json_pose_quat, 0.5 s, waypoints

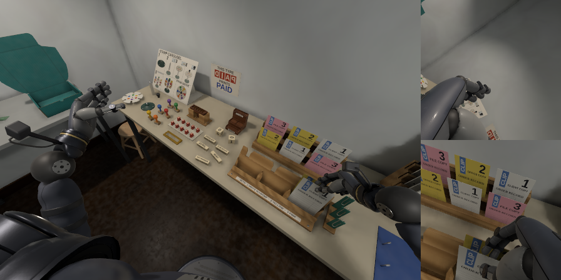R 473 -275 169, 8 41 -91, 91 -40 -10, 11, tips 14 34 124, 23 60 125, 7 60 125, -10 41 62, -21 40 56. L 430 404 438, 83 -53 16, -51 -85 -13, 96, tips 15 12 123, 21 -106 124, 4 -106 125, -13 -107 122, -28 -104 102. Camera 126 22 683, 65 19 -74, 28 -96 0
{"right": {"position": [0.473, -0.275, 0.169], "rotation": [0.154, -0.823, -0.525, -0.149], "gripper": 0.011, "thumb": [0.014, 0.034, 0.124], "index": [0.023, 0.060, 0.125], "middle": [0.007, 0.060, 0.125], "ring": [-0.010, 0.041, 0.062], "little": [-0.021, 0.040, 0.056]}, "left": {"position": [0.430, 0.404, 0.438], "rotation": [0.162, 0.608, -0.220, 0.745], "gripper": 0.096, "thumb": [0.015, 0.012, 0.123], "index": [0.021, -0.106, 0.124], "middle": [0.004, -0.106, 0.125], "ring": [-0.013, -0.107, 0.122], "little": [-0.028, -0.104, 0.102]}}

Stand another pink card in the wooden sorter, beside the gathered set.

{"right": {"position": [0.550, -0.253, 0.209], "gripper": 0.013, "thumb": [0.014, 0.033, 0.124], "index": [0.023, 0.061, 0.125], "middle": [0.007, 0.061, 0.125], "ring": [-0.010, 0.041, 0.066], "little": [-0.021, 0.039, 0.060]}}
